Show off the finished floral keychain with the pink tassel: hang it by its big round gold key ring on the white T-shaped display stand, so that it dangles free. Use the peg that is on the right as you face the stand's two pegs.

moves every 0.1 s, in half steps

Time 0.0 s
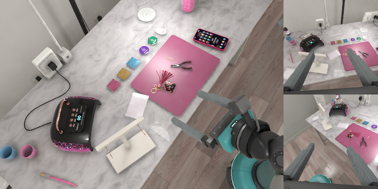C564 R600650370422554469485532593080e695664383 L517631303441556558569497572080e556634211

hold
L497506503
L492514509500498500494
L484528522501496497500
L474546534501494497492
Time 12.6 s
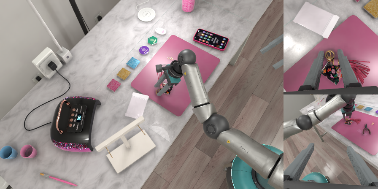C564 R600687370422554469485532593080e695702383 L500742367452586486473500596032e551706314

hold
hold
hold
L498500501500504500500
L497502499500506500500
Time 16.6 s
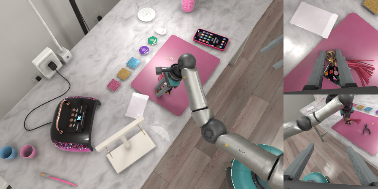C564 R600687370422554469485532593080e695702383 L499744366451586489479500598024e549709310

hold
hold
hold
hold
hold
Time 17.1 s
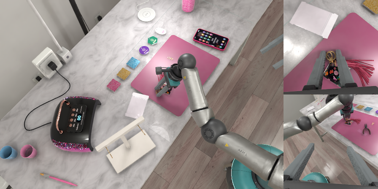C564 R600687370422554469485532593080e695702383 L499744366451586489479500598024e549709310

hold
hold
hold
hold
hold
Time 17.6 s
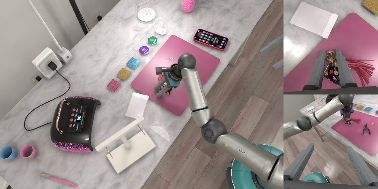C564 R600687370422554469485532593080e695702383 L499744366451586489479500598024e549709310

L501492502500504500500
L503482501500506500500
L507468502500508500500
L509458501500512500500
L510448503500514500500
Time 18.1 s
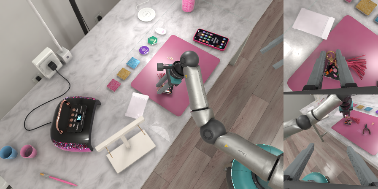C564 R600687370422554469485532593080e695702383 L501737366450587493487500599024e548707309

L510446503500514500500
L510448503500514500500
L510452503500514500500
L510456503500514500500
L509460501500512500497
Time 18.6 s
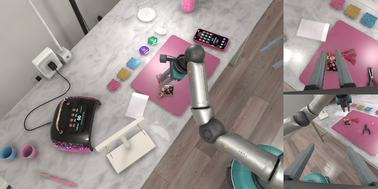C564 R600687370422554469485532593080e695702383 L503724368450587500500500600021e546702309

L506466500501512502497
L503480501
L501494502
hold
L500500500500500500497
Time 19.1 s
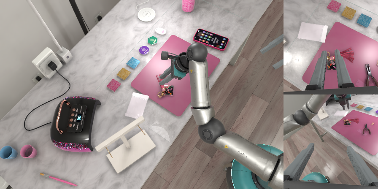C564 R600687370422554469485532593080e695702383 L504720368449586502504500600018e546701308

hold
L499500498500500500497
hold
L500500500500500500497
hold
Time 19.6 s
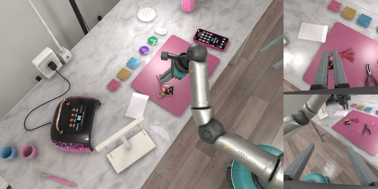C564 R600687370422554469485532593080e695702383 L504720368449586503504500600009e545701308

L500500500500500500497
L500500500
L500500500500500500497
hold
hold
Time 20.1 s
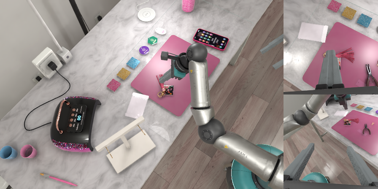C564 R600687370422554469485532593080e695702383 L504720368449586503504500600000e545701308

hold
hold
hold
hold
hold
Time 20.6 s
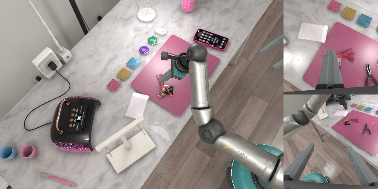C564 R600687370422554469485532593080e695702383 L504720368449586503504500600000e545701308

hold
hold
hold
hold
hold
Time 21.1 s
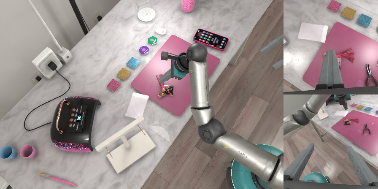C564 R600687370422554469485532593080e695702383 L504720368449586503504500600000e545701308

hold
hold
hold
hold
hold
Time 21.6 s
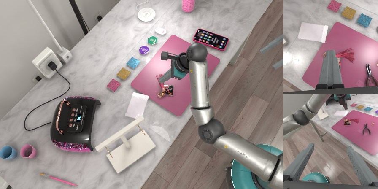C564 R600687370422554469485532593080e695702383 L504720368449586503504500600000e545701308

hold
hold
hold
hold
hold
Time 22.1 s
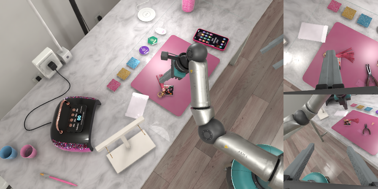C564 R600687370422554469485532593080e695702383 L504720368449586503504500600000e545701308

hold
hold
L499510498500498500510
L498524494500494500527
L494544489499490498500
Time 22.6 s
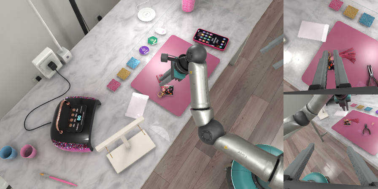C564 R600687370422554469485532593080e695702383 L503723367449586501502500600016e545702308

L493556486499488498520
L492564484499490498500
L493562486500494500500
L494548489
L497530492
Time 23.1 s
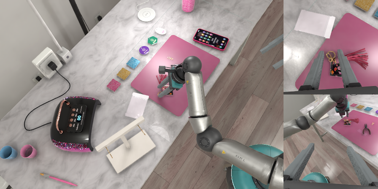C564 R600687370422554469485532593080e695702383 L502738363450586498495500600032e545711304

L499514496
hold
hold
hold
L496504501499502498503
L495510504
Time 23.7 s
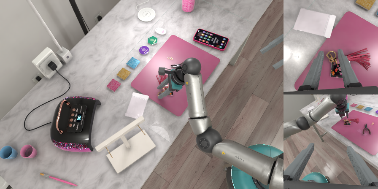C564 R600687370422554469485532593080e695702383 L501740363450587498496500600035e545712303

L497514503501502497500
L501518502
L500520500
L500518500
hold
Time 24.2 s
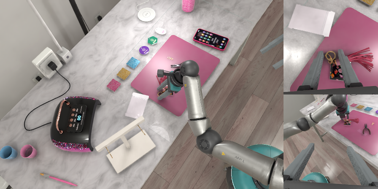C564 R600687370422554469485532593080e695702383 L501744363451587499497500600035e545714302

hold
L500500500500500500497
L500500500500500500497
L500500500500500500497
hold
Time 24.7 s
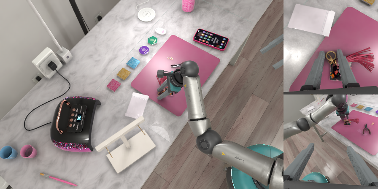C564 R600687370422554469485532593080e695702383 L501744363451587499497500600029e545714302

L500500500500500500497
hold
L500500500500500500497
hold
L500500500500500500497
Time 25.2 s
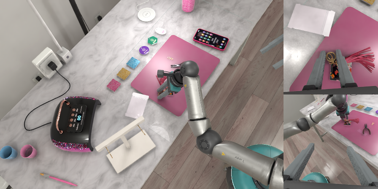C564 R600687370422554469485532593080e695702383 L501744363451587499497500600024e545714302

hold
L500500500500500500497
L500500500500500500497
L500500500500500500497
L500500500500500500497
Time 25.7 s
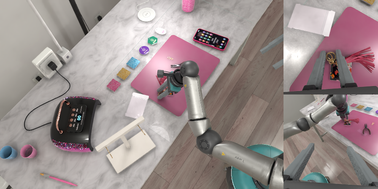C564 R600687370422554469485532593080e695702383 L501744363451587499497500600024e545714302

L500500500500500500497
L500500500500500500497
L500500500500500500497
L500500500500500500497
L500500500500500500497
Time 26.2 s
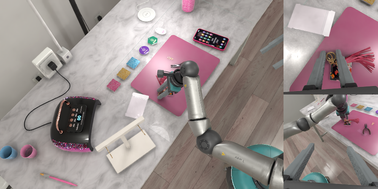C564 R600687370422554469485532593080e695702383 L501744363451587499497500600024e545714302

L500500500500500500497
L500500500500500500497
L500500500500500500497
L500500500500500500497
L500500500500500500497
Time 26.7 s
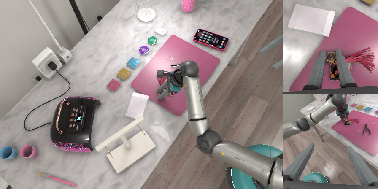C564 R600687370422554469485532593080e695702383 L501744363451587499497500600024e545714302

L500500500500500500497
L500494500500500500497
L503486501500500500497
L505472502500500500497
L508460504500500500497
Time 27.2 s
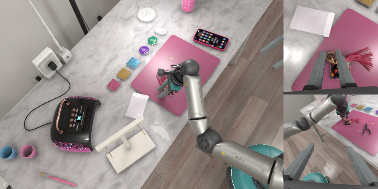C564 R600687370422554469485532593080e695702383 L501741363451587499497500600024e545712303

L508452506500500500497
L510448505500500500497
L510448505500500500497
L508452506500500500497
L508456504498500501497
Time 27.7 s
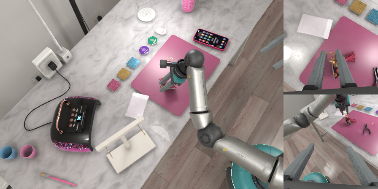C564 R600687370422554469485532593080e695702383 L504728365451587499497500600024e545705307

L506460504e498466507
L508460504501502502500e491462499
L507458502503504503500e487464494
L506456498504506507500e483470482
L506454492506510513500e477476470
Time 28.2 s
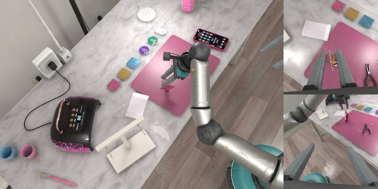C564 R600687370422554469485532593080e695702383 L506717366448586501500498600024e543696306

L503458478510514516500e469490452
L502466461511518520500e462500433
L499472448512520521500e458502409
L498474439513520521500e460490395
L497478436513520521500e468494388
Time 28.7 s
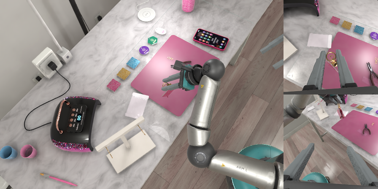C564 R600687370422554469485532593080e695702383 L506707355435574519517489598024e533695285

L498478437512522521500
L498474439512522521500
L498474439512520523500
L497474442512518523500
L497474442511518526500
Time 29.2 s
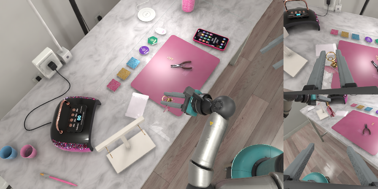C564 R600687370422554469485532593080e695702383 L505701338427555540538484591024e531694255

L497474442511518526500
L497474442511516526500
L496474444511516526500
L495474447510516528500
L491476450511516526500
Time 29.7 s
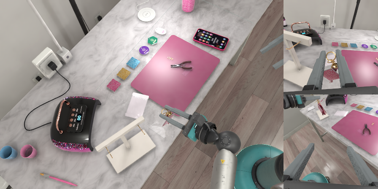C564 R600687370422554469485532593080e695702383 L504693323424531556555487582024e543684223

L488478451512516523500
L484482453512516523500
L483484455512516523500
L479486458512514521500
L476488460513514519500
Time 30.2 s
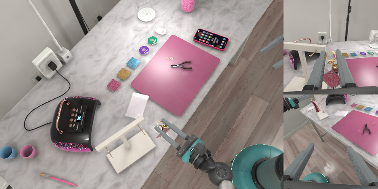C564 R600687370422554469485532593080e695702383 L499689311428508569569493572024e563679205

L473492463512514517500
L471494465512514517500
L473496469510512516500
L476500474508510512500
L481500481507508508500
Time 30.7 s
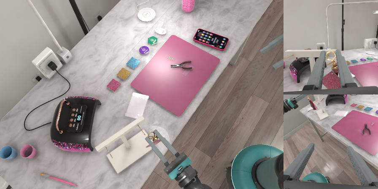C564 R600687370422554469485532593080e695702383 L492688302437492577578496563024e569695200

L487500487506506506500
L494500494
hold
hold
hold
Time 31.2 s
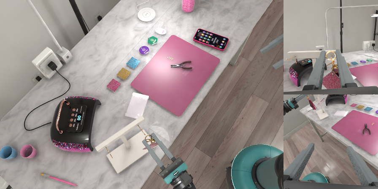C564 R600687370422554469485532593080e695702383 L491688300439488579579497561024e569701201

hold
hold
hold
hold
hold
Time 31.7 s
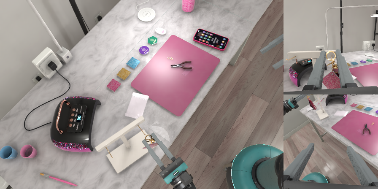C564 R600687370422554469485532593080e695702383 L491688300439488579579497561024e569701201

hold
L494506508
L487512517
L484516520
L486518520
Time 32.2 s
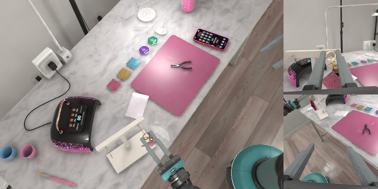C564 R600687370422554469485532593080e695702383 L488690303439488579579497561024e566703203

L487518517
L487516517
L489510517
L490508514
hold
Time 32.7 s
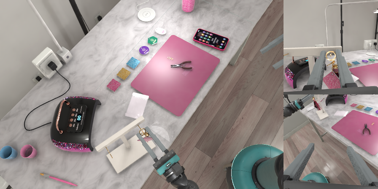C564 R600687370422554469485532593080e695702383 L485694307439488579579497561024e562706206

hold
hold
L500500500
hold
hold
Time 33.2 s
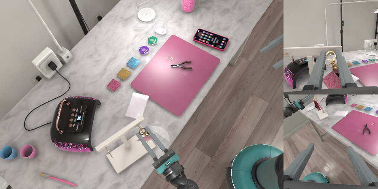C564 R600687370422554469485532593080e695702383 L485694308439488579579497561024e562706206

hold
hold
hold
hold
hold
L500500500500500500518
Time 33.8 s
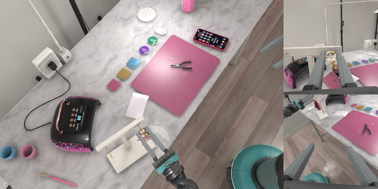C564 R600687370422554469485532593080e695702383 L485694308439488579579497561025e562706206

hold
hold
hold
L501500497
L509500489
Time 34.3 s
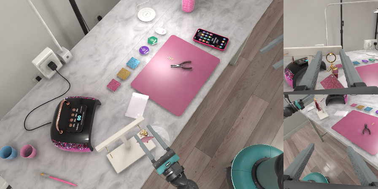C564 R600687370422554469485532593080e695702383 L485694307439488579579497561042e562706206

L518498477
L531496462
L538498449
L543496445
L539496449
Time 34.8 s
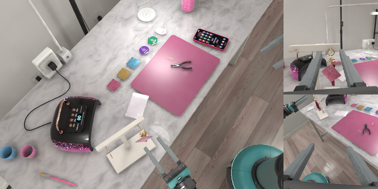C564 R600687370422554469485532593080e695702383 L494693295439488578579497561042e574707199

L529498462
L519498476
hold
L501500497
hold
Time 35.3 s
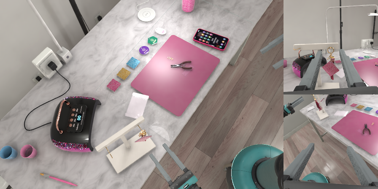C564 R600687370422554469485532593080e695702383 L498693291439488579579496561042e582707197

L500500500
hold
hold
hold
hold
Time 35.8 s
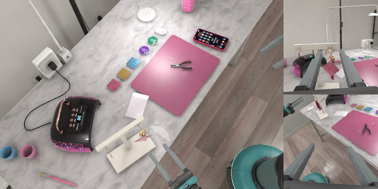C564 R600687370422554469485532593080e695702383 L498693291439488579579496561042e582707197

hold
hold
hold
hold
hold
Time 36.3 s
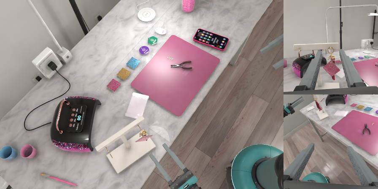C564 R600687370422554469485532593080e695702383 L498693291439488579579496561042e582707197

hold
hold
hold
hold
hold
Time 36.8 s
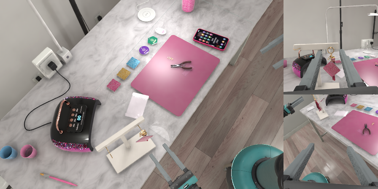C564 R600687370422554469485532593080e695702383 L498693291439488579579496561042e582707197

hold
hold
hold
hold
hold
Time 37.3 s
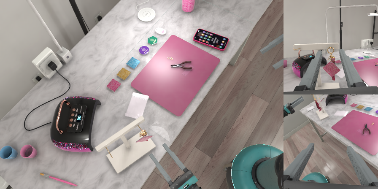C564 R600687370422554469485532593080e695702383 L498693291439488579579496561042e582707197

hold
hold
hold
hold
hold
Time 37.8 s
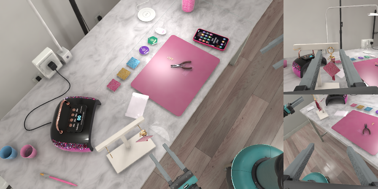C564 R600687370422554469485532593080e695702383 L498693291439488579579496561042e582707197

done
